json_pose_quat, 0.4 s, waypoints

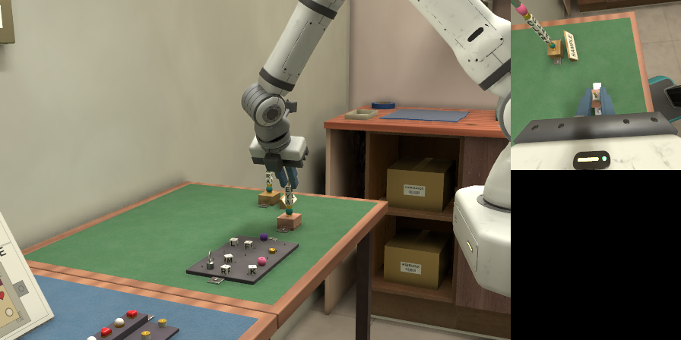R 502 -197 103, -16 -55 -82, -96 28 0, 14. Base. Camera 358 1130 430, 16 -96 -22, -99 -16 -2
{"arm": {"position": [0.502, -0.197, 0.103], "rotation": [0.238, 0.572, -0.764, 0.180], "gripper": 0.014}, "base": [0.000, 0.000, 0.000]}

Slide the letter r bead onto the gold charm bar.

{"arm": {"position": [0.502, -0.197, 0.101], "gripper": 0.021}, "base": [-0.001, 0.000, 0.000]}
